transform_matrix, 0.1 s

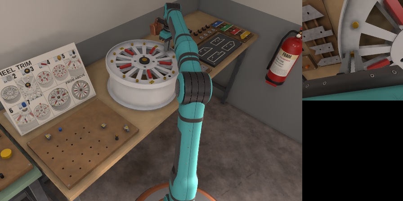R 664 -481 167, 0 0 -100, -10 99 0, 11. Base. Camera -105 459 919, 48 -53 -70, -69 -72 8
matrix: -0.995 -0.101 0.002 0.664 -0.101 0.995 -0.002 -0.481 -0.002 -0.002 -1.000 0.167; gripper: 0.011
base: 0.000 0.000 0.000

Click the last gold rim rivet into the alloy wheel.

matrix: -0.995 -0.101 0.001 0.664 -0.101 0.995 -0.001 -0.481 -0.001 -0.001 -1.000 0.169; gripper: 0.028
